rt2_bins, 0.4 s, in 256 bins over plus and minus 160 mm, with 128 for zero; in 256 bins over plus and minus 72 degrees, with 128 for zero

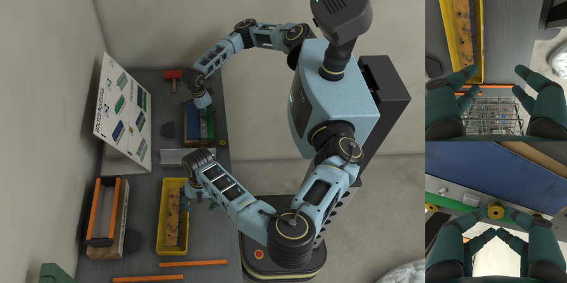R 388 -255 70, -24 -11 -97, 38 -92 1, 19, tips 18 -18 131, 19 17 131, -19 7 127, -19 -7 127. L 424 217 175, 0 0 -100, -100 -1 0, 54, tips 19 35 131, 19 -35 131, -19 -35 130, -19 34 131. Base. Camera 412 704 1125, -3 -61 -80, -100 4 1

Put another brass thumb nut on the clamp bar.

0 132 140 128 128 127 37 246 128 128 128 128 128 128 128 128 128 128 128 128 128 128 128 128 128 128 131 128 128 128 128 128 128 128 128 128 128 128 128 128 128 128
